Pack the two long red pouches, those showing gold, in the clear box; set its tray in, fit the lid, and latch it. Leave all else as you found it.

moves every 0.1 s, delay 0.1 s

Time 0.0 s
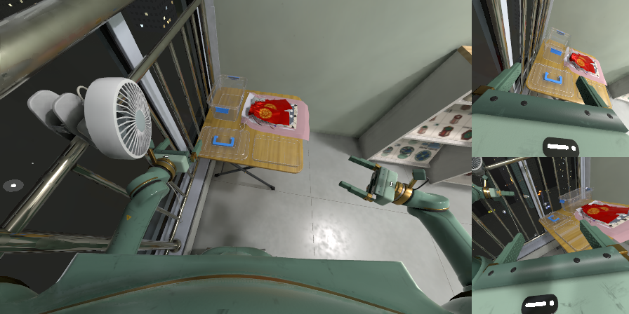C560 R594623308418511557558504582110e617588214 L456612330513536592599491489110e425609213

hold
B500499501
B501495505
B501490510
B502485515
B503480519
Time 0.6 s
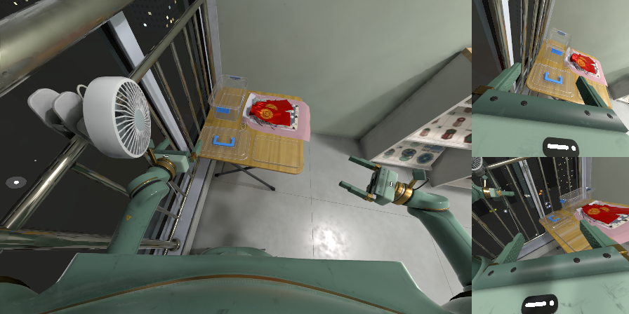C560 R594623308418511557558504582110e617588214 L456613330513536592599491489110e424609213

R500500500 B503475524
B504470529
B505466533
B506462538
B506458541
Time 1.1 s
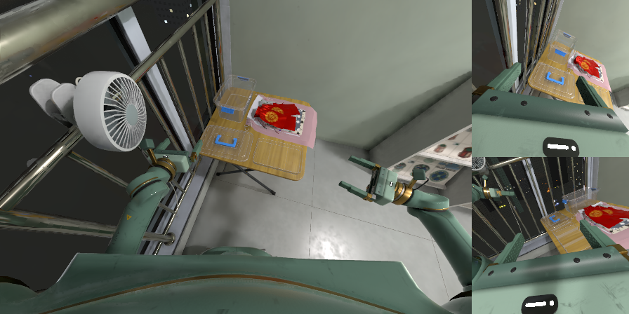C560 R594623308418511557558504582110e616588213 L456613330513536592599491489110e423609214

B507454545
B508450549
B508447552
B509444554
B510441558
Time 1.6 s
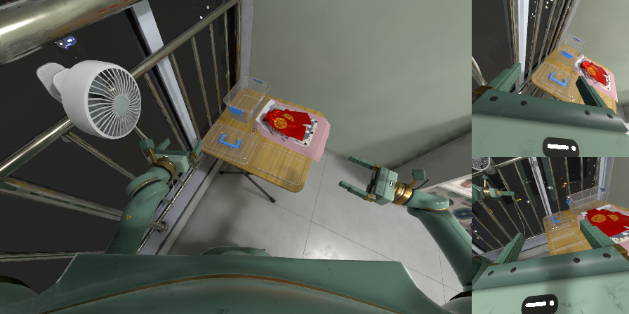C560 R594623308418511557558504582110e615588212 L456613330513536592599491489110e422609214

B510440559
B511437562
B511435563
B511436563
B511435564
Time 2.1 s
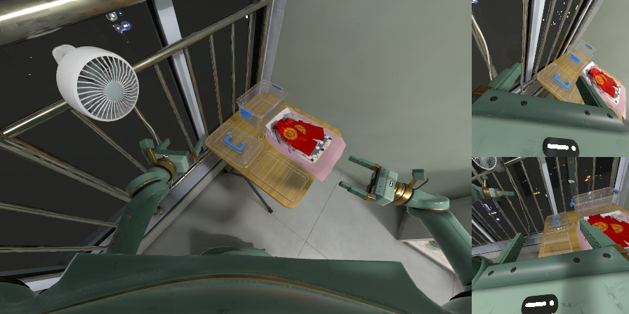C560 R594623308418511557557505582110e614588211 L456613330513536592599491489110e421609215

B511434565
B511433565
B511435563
B511436564
B511438562
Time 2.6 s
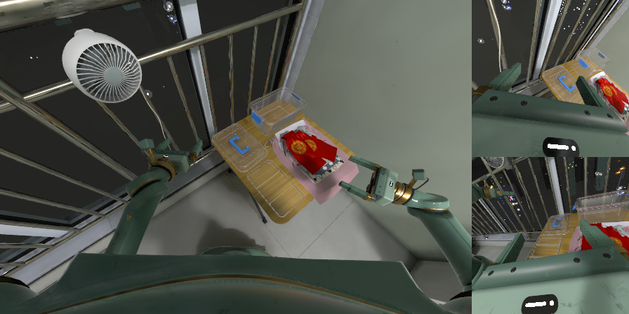C560 R594623308418511557557504582110e614588212 L456613330513536592599491489110e422610215

B511438560
B510441558
B509442557
B509445554
B508448551
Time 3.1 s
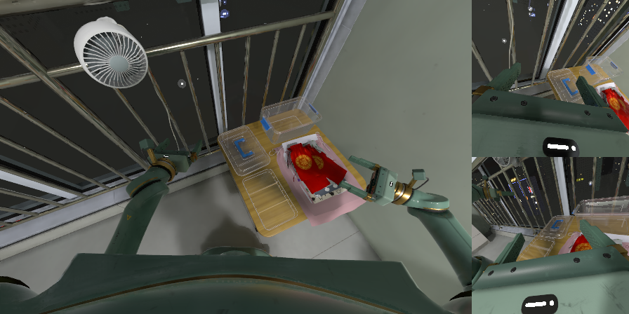C560 R594623308418511557557504582110e615588212 L456613330513536592599491489110e422609214

B507452547
B507455544
B506459539
B506463536
L500499499 B505468531
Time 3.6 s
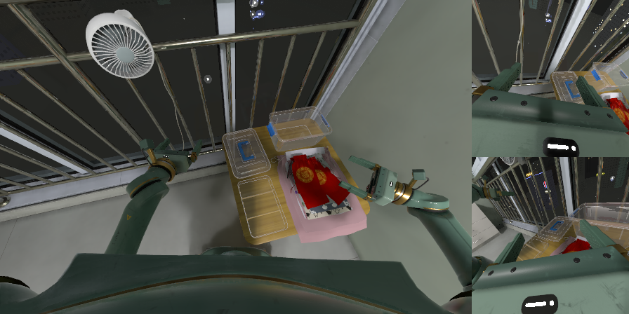C560 R594623308418511557557505582110e615588213 L456613330513536592599491489110e423609214

B504472527
B503477522
B502483517
B501488513
B501492508
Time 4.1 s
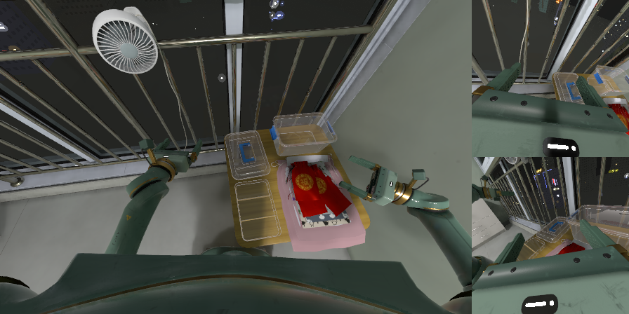C560 R594623308418511557557505582110e617588214 L456612330513536592599491489110e424609213

hold
hold
hold
hold
hold
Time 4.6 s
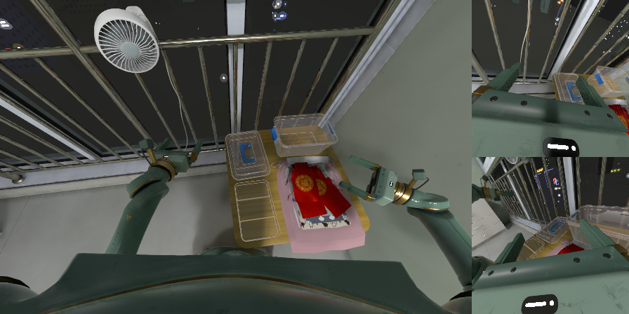C560 R594623308418511557558504582110e617588215 L456612330513536592599491489110e425609213

hold
hold
R499499501
R497498504
R494497510501501500500e501500505
R490494518502502500500e503499509
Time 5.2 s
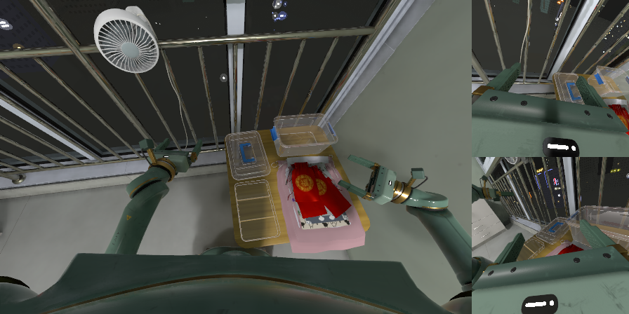C560 R593622310419511557558504582110e617588215 L456612330513536592599491489110e425609213

R485491524502503499500e504499512
R481489530502503499500e504498515
R478487534502504500500e505497518
R475484537501506501500e506496520
R474483537500507501500e506495521
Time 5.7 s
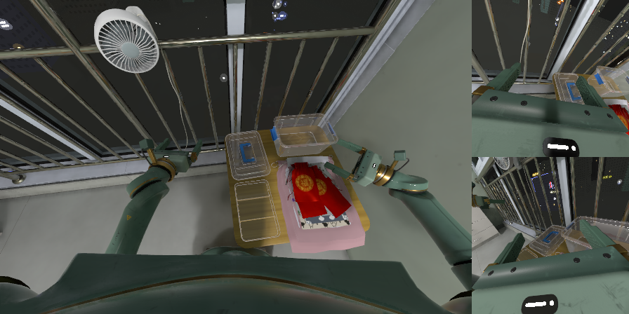C560 R584617325422509562562501578110e619588223 L456613330513536592599491489110e425609213

R472482537499508501500e507493523
R473483535497510502500e508490523
R474485532495511502500e508488523
R477489528493512501500e508486523
R481494522491513500500e508485522
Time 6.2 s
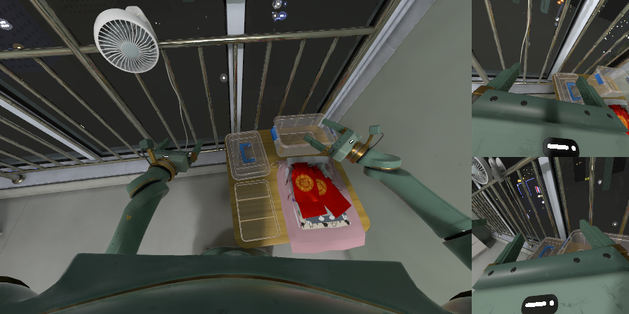C560 R569609344433510573574507567110e623584235 L456612330513536592599491489110e425610213

R486499516489513500500e509483520
R491505510487514498500
R497510504486515496500
R504514497486515495500
R509517492486515494500
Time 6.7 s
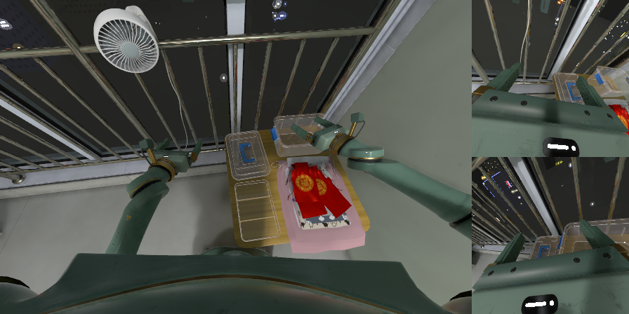C560 R563611350454529584589516543110e627575246 L456612330513536592599491489110e425609213

R514518488486515493500e507481510
R517518484487514492500e507480509
R520516482488513491500e506482507
R520514482489511491500e505486505
R519512483490510492500e504489504
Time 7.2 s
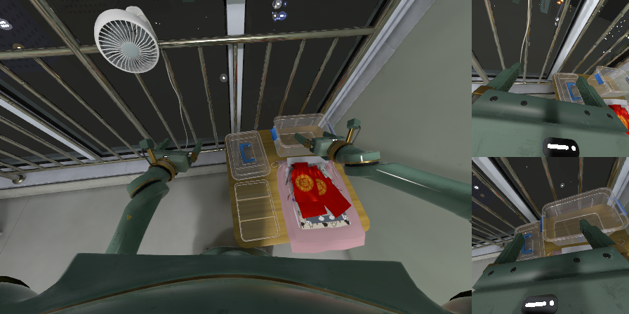C560 R572621343482554582598510515110e630566250 L456613330513536592599491489110e425609213

R516509484492508493500e503491502
R513506487494506494500e502493501
R510504490496504496500e502495500
R505502495498502498500e501497501
R502501498499501499500
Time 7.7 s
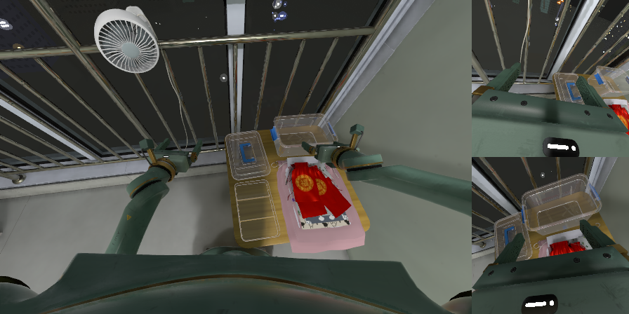C560 R579625336497564577600501503110e632561251 L456613330513536592599491489110e425609213

hold
hold
hold
R499502500 L500502500e492501503
R499508500e500511499 L500509500e479504508
R500516500e501520499 L499517500499500500500e471508512
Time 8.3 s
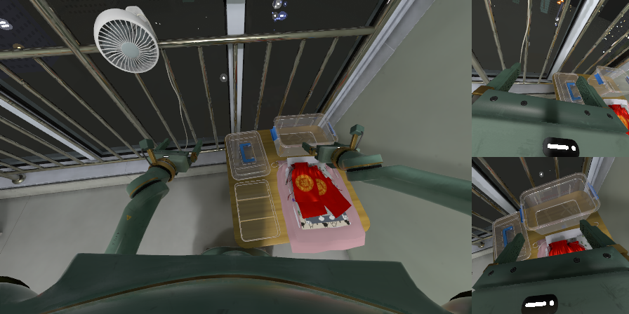C560 R579625336498564577600500502110e632561251 L456613330513536592599491489110e424609213

R500523500499500500500e501525500 L500523500e471512513
R500528500e500528501 L500527500e474513512
R500526500e501527501 L500526500e480514510
R500523500e501524501 L500523500e485515508
R500521499e502522501 L500520500e488515508
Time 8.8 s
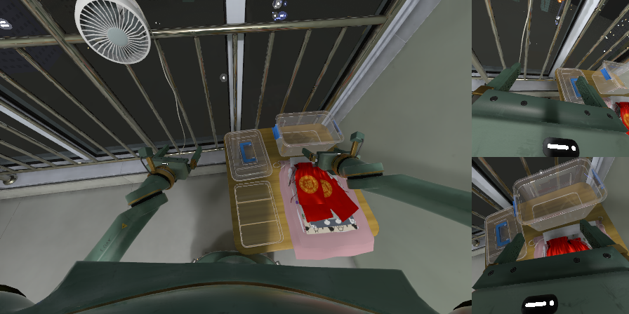C560 R579627330498565576600500502110e632563245 L456615325513537592599491490110e410605213

R500518500e502521501 L500519500e489515507
R500518500e502521502 L500519499e490515507
R500520500e502521502 L500520499e489515507
R500519500e502521502 L500518500e490515508
R500517500e502520501 L500516500e489515509
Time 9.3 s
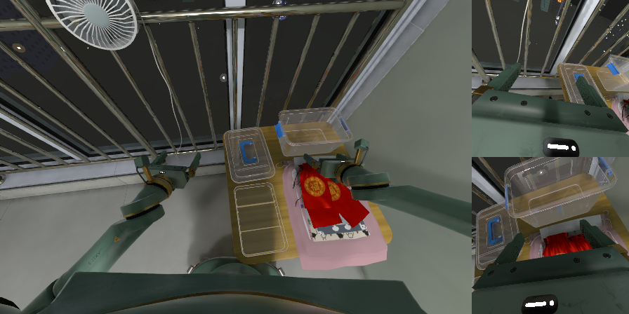C560 R579626323498565576600500502110e633563240 L456614318513537592599491490110e404601210

R499512500501500500500e503517501 L500512500e489514509
R500504500e502510500 L500505500501500500500e490508508
Re501504498 L500500499e493502506
hold
hold
